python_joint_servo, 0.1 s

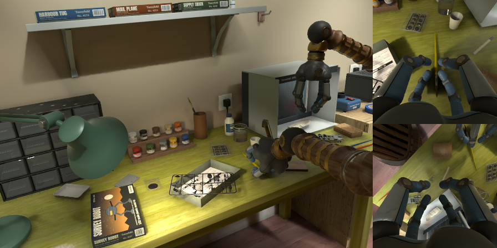R joints 88 33 -103 132 42 -110 72, 467 -229 202, 5 15 -99, 84 -54 -4, 40, tips 0 -30 179, 30 0 179, 0 30 179, -30 0 179. L joints 64 37 -120 98 23 -29 146, 611 -28 34, 49 -59 -64, -25 -80 54, 32, tips 0 26 179, 25 0 179, 0 -26 179, -26 0 179. Torso joints 471. Camera 385 934 574, 45 -82 -35, -89 -45 -8
right.servo_j([1.532, 0.584, -1.793, 2.297, 0.741, -1.921, 1.256])
right.gripper.move(0.040)
right.move_thumb(0.000, -0.030, 0.179)
right.move_index(0.030, 0.000, 0.179)
right.move_middle(0.000, 0.030, 0.179)
right.move_ring(-0.030, 0.000, 0.179)
left.servo_j([1.109, 0.652, -2.094, 1.708, 0.410, -0.510, 2.552])
left.gripper.move(0.032)
left.move_thumb(0.000, 0.026, 0.179)
left.move_index(0.025, 0.000, 0.179)
left.move_middle(0.000, -0.026, 0.179)
left.move_ring(-0.026, 0.000, 0.179)
torso.move(0.471)

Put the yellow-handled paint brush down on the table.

right.move_ring(-0.029, 0.000, 0.179)
left.servo_j([1.110, 0.661, -2.093, 1.727, 0.409, -0.523, 2.562])
left.gripper.move(0.033)
left.move_thumb(0.000, 0.025, 0.179)
